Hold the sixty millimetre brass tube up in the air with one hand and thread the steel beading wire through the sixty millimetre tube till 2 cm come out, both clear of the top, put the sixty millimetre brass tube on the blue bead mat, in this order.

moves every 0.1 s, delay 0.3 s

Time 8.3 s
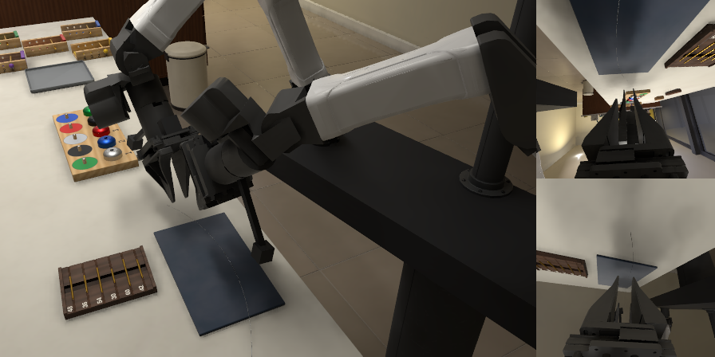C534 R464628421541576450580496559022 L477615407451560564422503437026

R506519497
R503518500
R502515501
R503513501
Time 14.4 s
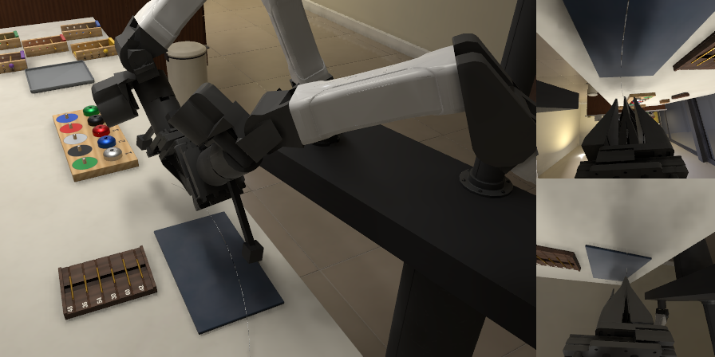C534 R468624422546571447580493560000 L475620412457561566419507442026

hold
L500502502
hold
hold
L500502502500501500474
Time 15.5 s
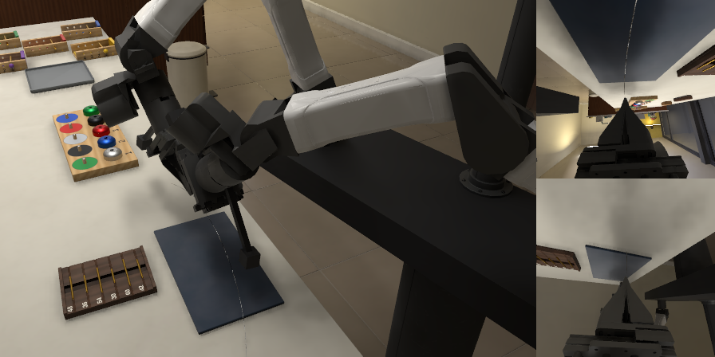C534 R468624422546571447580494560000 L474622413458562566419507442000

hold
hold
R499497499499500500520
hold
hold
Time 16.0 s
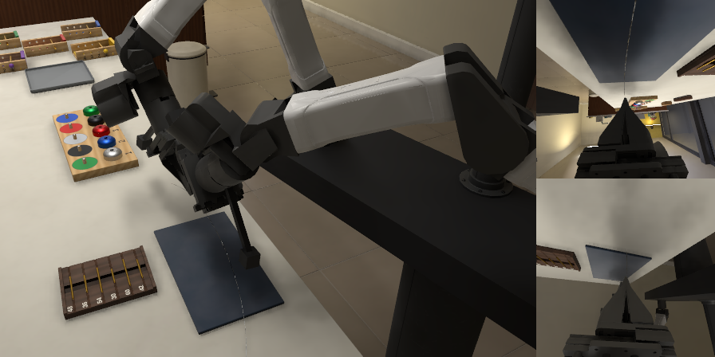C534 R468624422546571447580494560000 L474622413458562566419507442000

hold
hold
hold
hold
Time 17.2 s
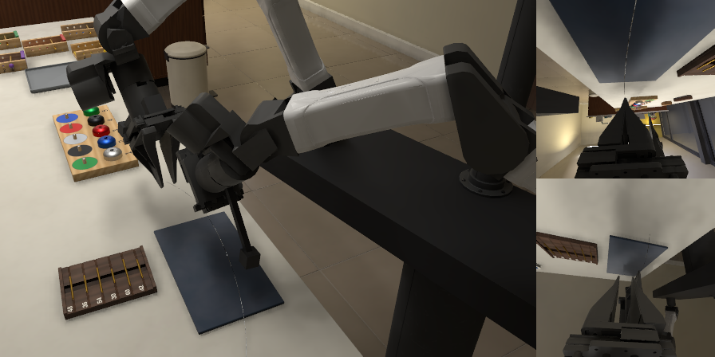C534 R457615413540573445584495553020 L474622412458562566419507442000

R491510452503509502500 L510443482501498502500
R493516460503507501500 L511438477502498502500
R495520471 L513439474502498502500
R496519480 L514443474502497502500
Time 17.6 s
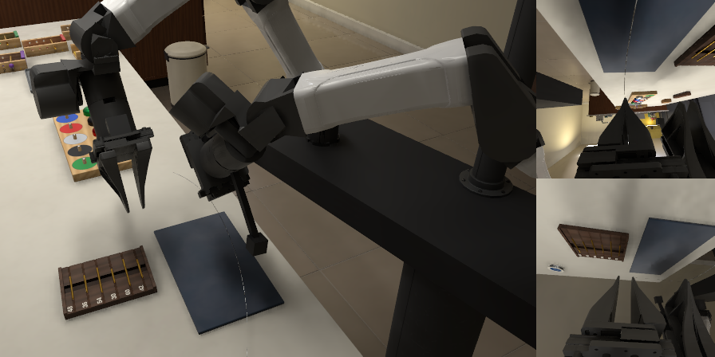C534 R450616394530577443591495542020 L477609408457561566420507441000

R498514489 L517448469502497502500
R498507495500501501500 L520454462502497502500
L523465454502497502500
L525476449503497502500
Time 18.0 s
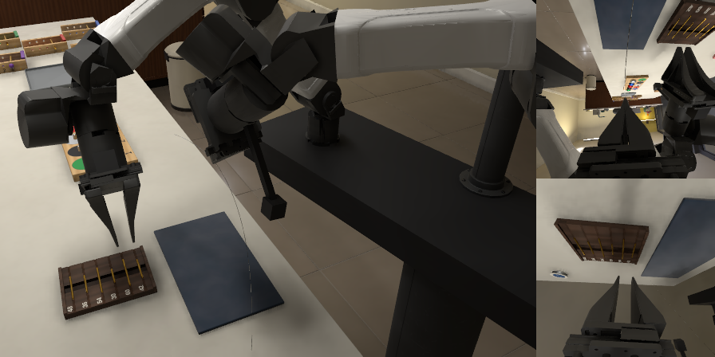C534 R448623386529577444592494539020 L482589399453559566422507438000

L526482447503497501500
L526482446502497501500
L526482447502497502500
L526485450502498502500
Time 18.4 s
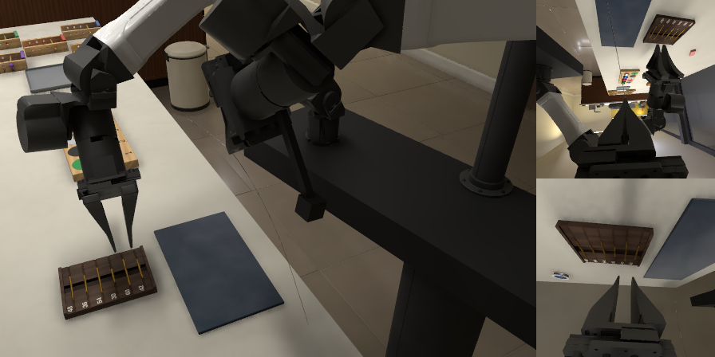C534 R448623385528577443592495538020 L491576377449555565425508435000

L524489456502498502500
L521490461502498502500
L518492468502498501500
L515492474
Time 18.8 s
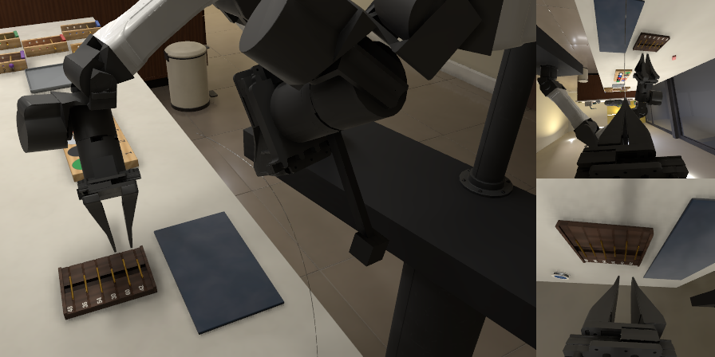C534 R448623385528577443592495538020 L499571358445553565427507432000

L512493480501499501500
L508492486
L504495491
hold
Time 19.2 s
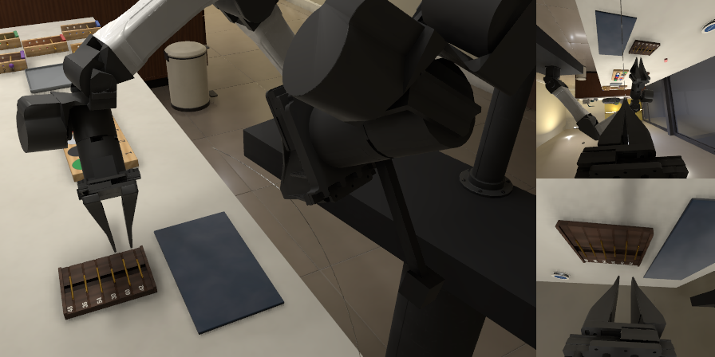C534 R448623385528577443592495538020 L506569345443552564429508430000

L500498499
hold
hold
hold
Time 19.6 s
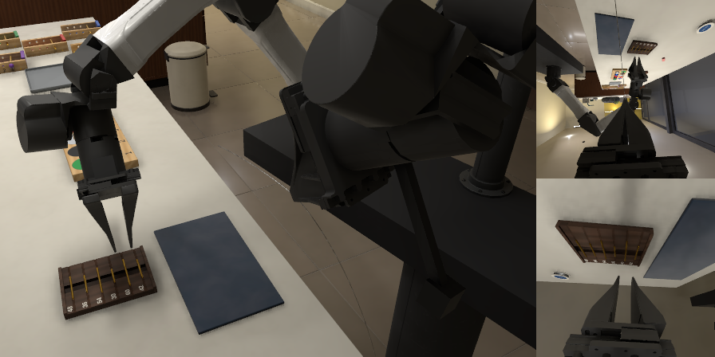C534 R448623385528577443592495538020 L507568343443551564429508430000

hold
hold
hold
hold
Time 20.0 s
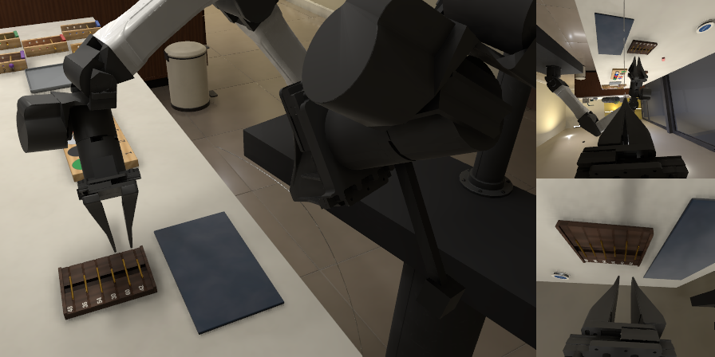C534 R448623385528577443592495538020 L507568343443551564429508430000

hold
hold
hold
hold
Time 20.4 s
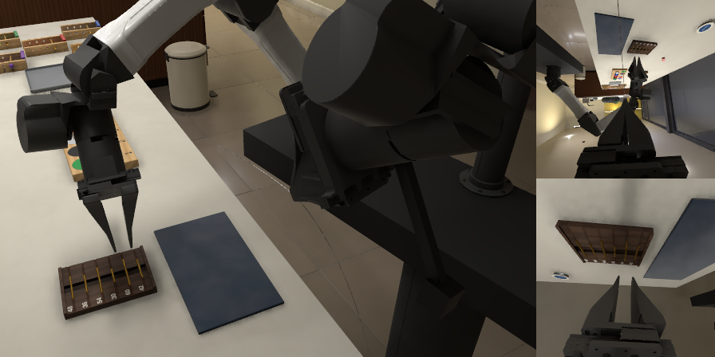C534 R448623385528577443592495538020 L507568343443551564429508430000

hold
hold
hold
hold
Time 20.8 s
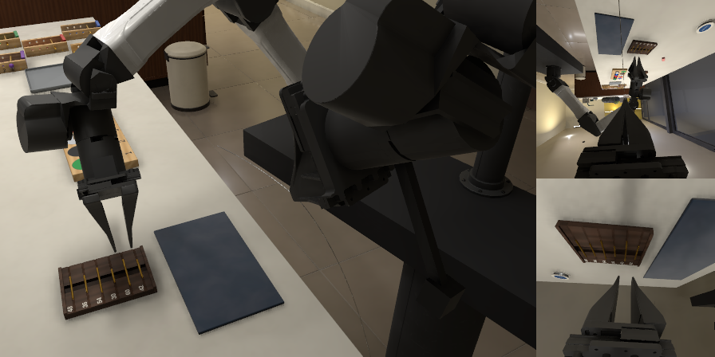C534 R448623385528577443592495538020 L507568343443551564429508430000

hold
hold
hold
hold
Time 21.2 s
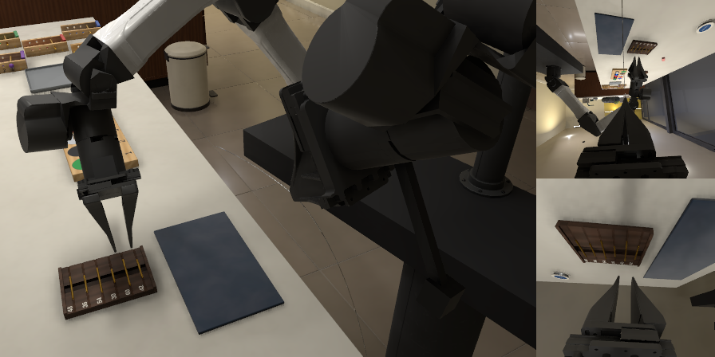C534 R448623385528577443592495538020 L507568343443551564429508430000

hold
hold
hold
hold
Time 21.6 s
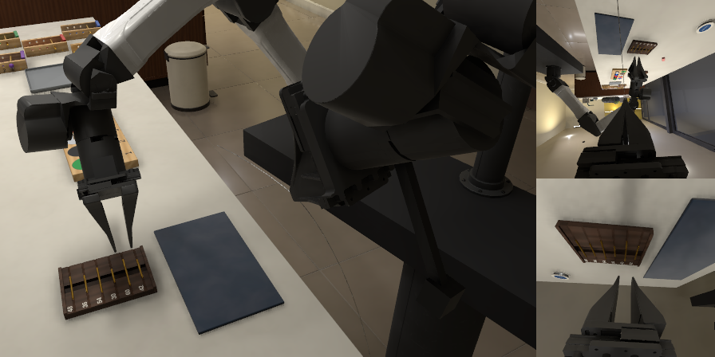C534 R448623385528577443592495538020 L507568343443551564429508430000

hold
hold
hold
hold
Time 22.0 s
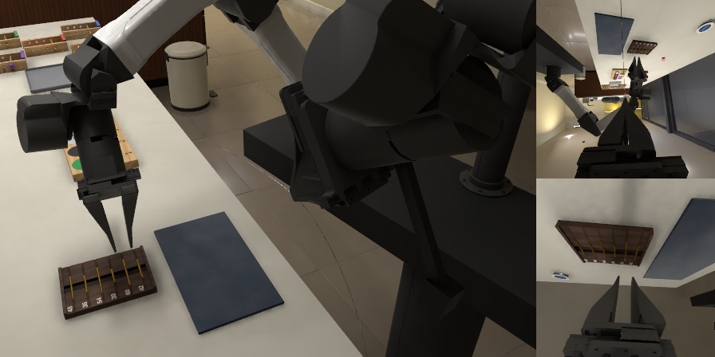C534 R448623385528577443592495538020 L507568343443551564429508430000

hold
hold
hold
hold
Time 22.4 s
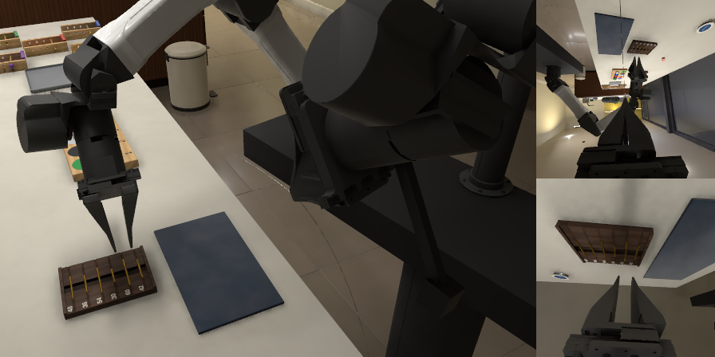C534 R448623385528577443592495538020 L507568343443551564429508430000

hold
hold
hold
hold
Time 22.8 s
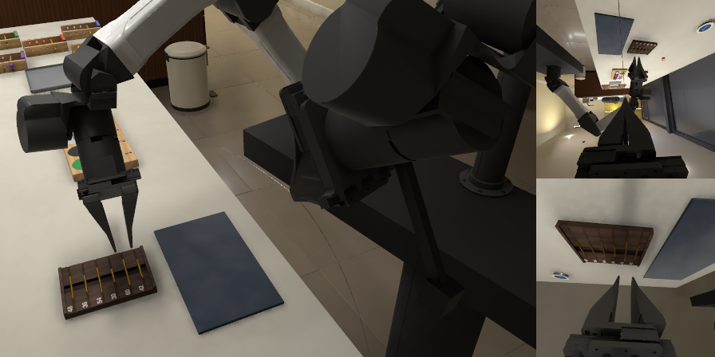C534 R448623385528577443592495538020 L507568343443551564429508430000

hold
hold
hold
hold
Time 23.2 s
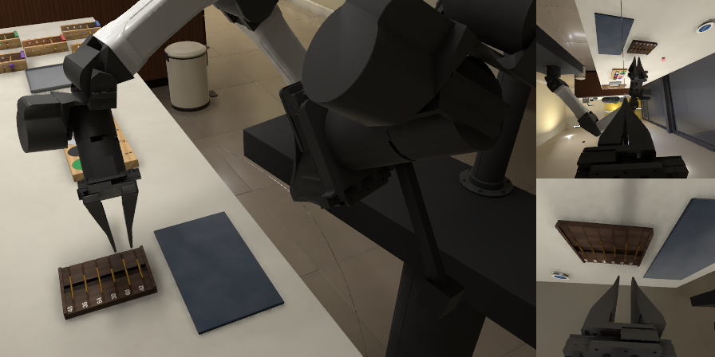C534 R448623385528577443592495538020 L507568343443551564429508430000

hold
hold
hold
hold
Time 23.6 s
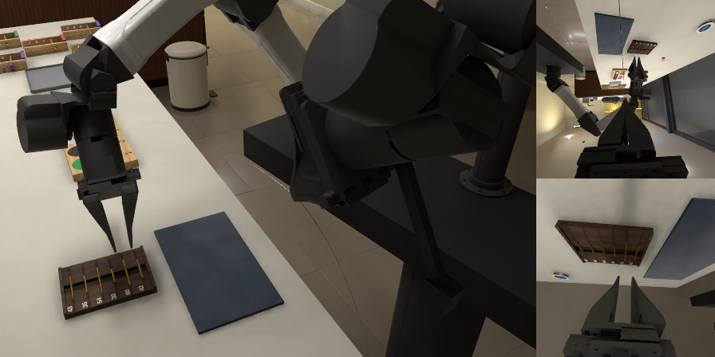C534 R448623385528577443592495538020 L507568343443551564429508430000

R500508500500499500500
R499515499
R501519497499499500500
R500519498
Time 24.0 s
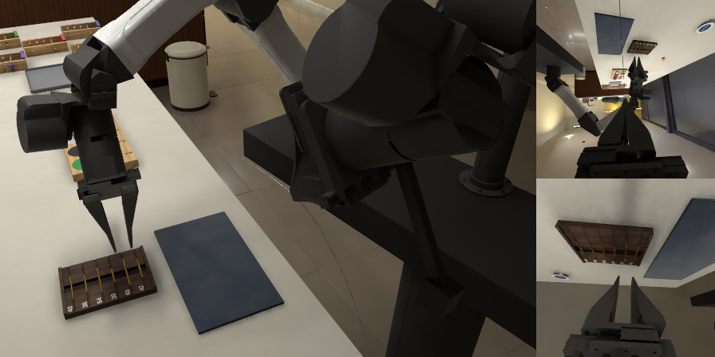C534 R447624385528577443592495538020 L507568343443551564429508430000

R502519499499500500500
R502520499
R502519500
R501515499
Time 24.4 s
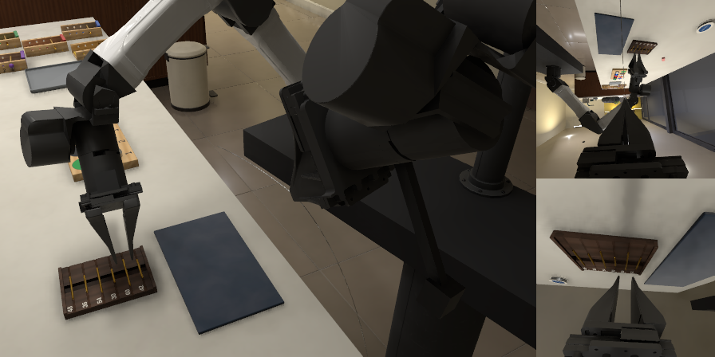C534 R447631384527577442592496538020 L507568343443551564429508430000

R501509500
R502505499
hold
hold
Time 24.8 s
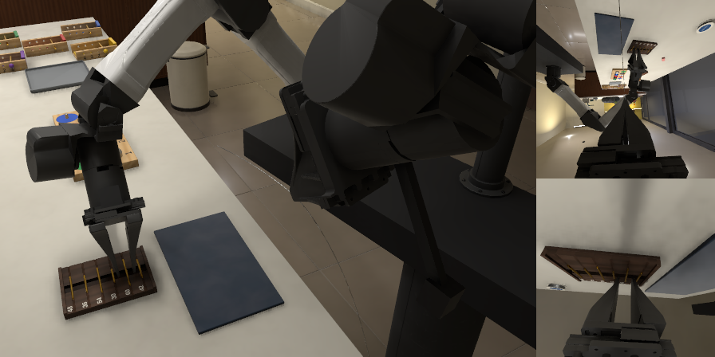C534 R447636385527577442592496538020 L507568343443551564429508430000

hold
R502503500500500499480
hold
hold
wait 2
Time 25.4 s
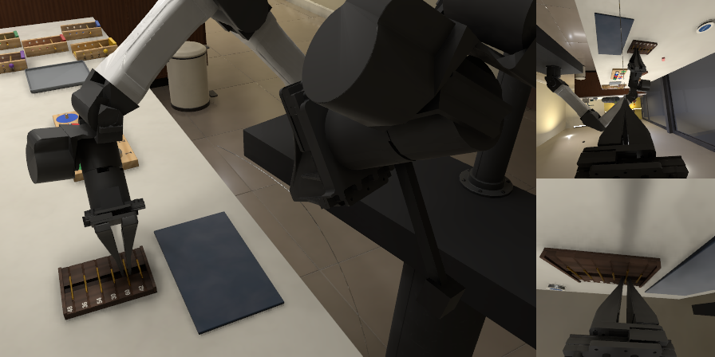C534 R447636384527577442592496538002 L507568343443551564429508430000

hold
R501496500
R501483500
R504464500499499500500
R507444501497498502500
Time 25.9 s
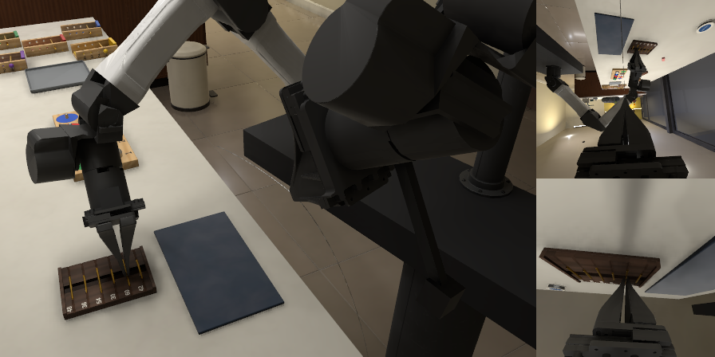C534 R447636384527577442592496538002 L507568343443551564429508430000

R514432500493496505500
R523429496489493508500
R531432494486491510500
R534437494485490511500
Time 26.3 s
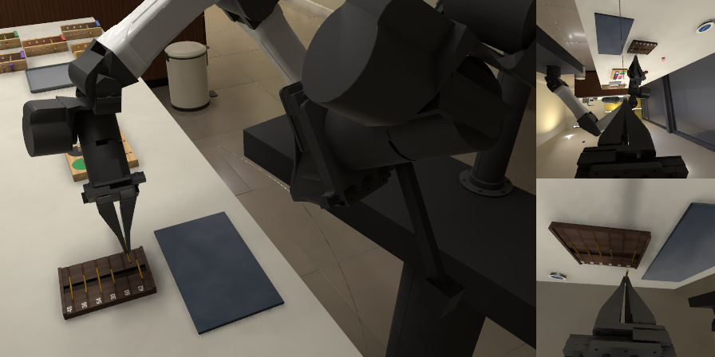C534 R449621385528576442592497540002 L507568343443551564429508430000

R534442497486489511500
R533443498487489510500
R530448497489491508500
R526456494491494506500
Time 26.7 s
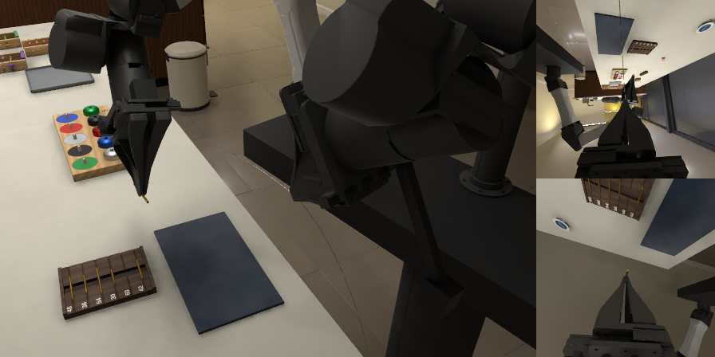C534 R462592382524567430583522550002 L507568343443551564429508430000

R521467492494496504500
R515475491
R509483493498499501500
R505490496499499501500
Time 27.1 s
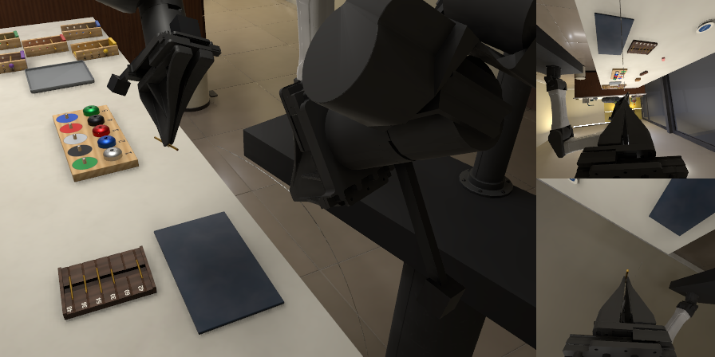C534 R471576380525561425576535554002 L507568343443551564429508430000

R502496499
hold
hold
hold
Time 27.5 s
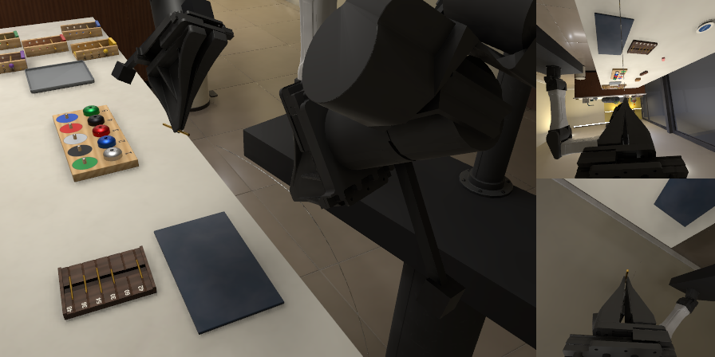C534 R474571378526560424575537555002 L507568343443551564429508430000

R504499496501499498500
R507499491503497495500
R510499488504495492500
R510500487504495491500
R510501490504496492500
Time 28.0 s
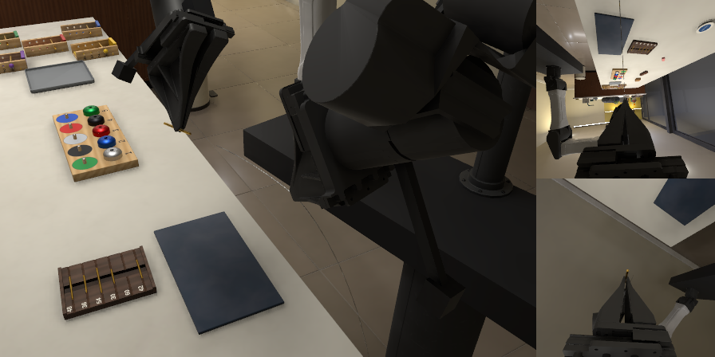C534 R475571377529560425575534556002 L507568343443551564429508430000

R509500491503497495500
R508499492500499500500
R507498492497501505500
R506498494497502506500
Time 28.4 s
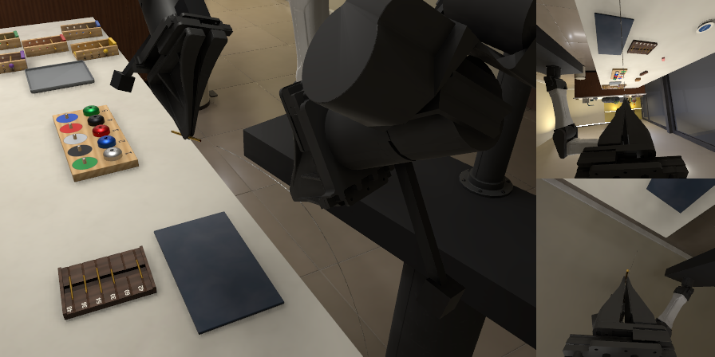C534 R478571373538560430575524562002 L507568343443551564429508430000

R504498496497502505500
hold
hold
hold
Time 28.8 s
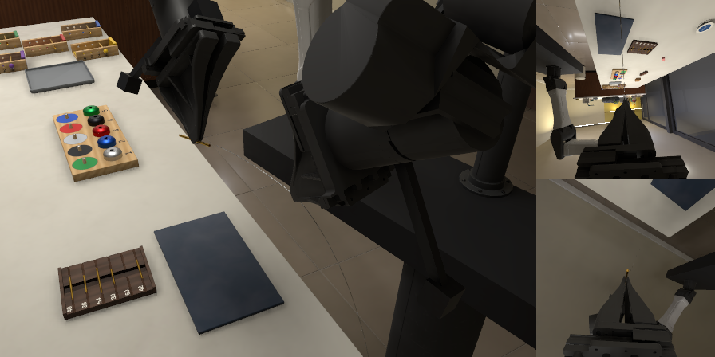C534 R481570370534560428574530560002 L507568343443551564429508430000

R503498500499501503500
R505496499498502504500
hold
R502498500
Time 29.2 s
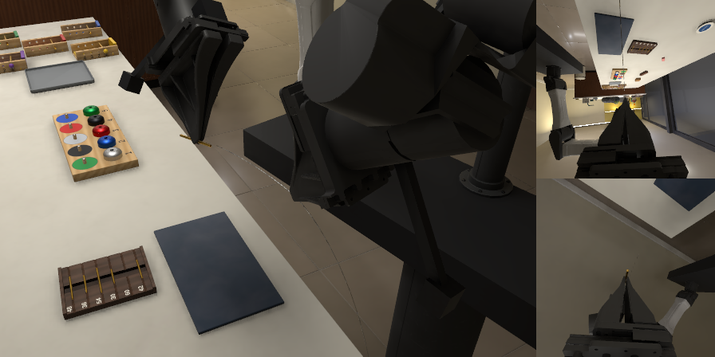C534 R481570370533560427574532559002 L507568343443551564429508430000

hold
hold
hold
R501499499499501503500
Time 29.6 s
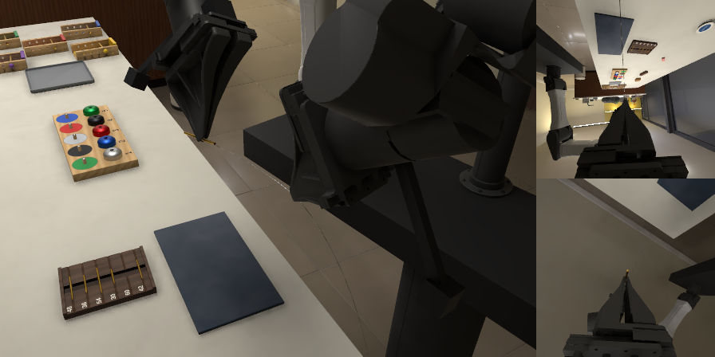C534 R482570370530560426574535558002 L507568343443551564429508430000

R502499498499501504500
R502499499499501503500
hold
R500499500
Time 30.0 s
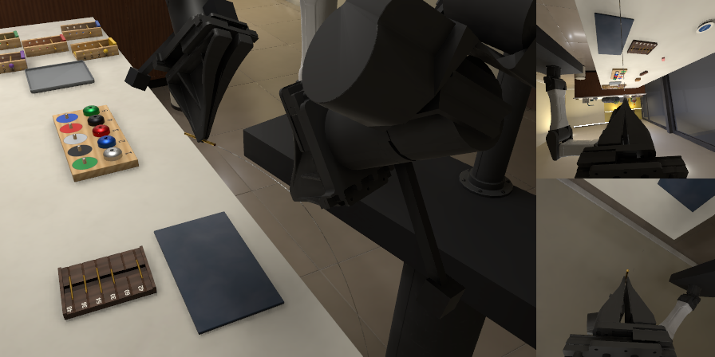C534 R482570369528560425574536557002 L507568343443551564429508430000

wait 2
R500499499499501502500
R500499499498501504500
hold
R500499500
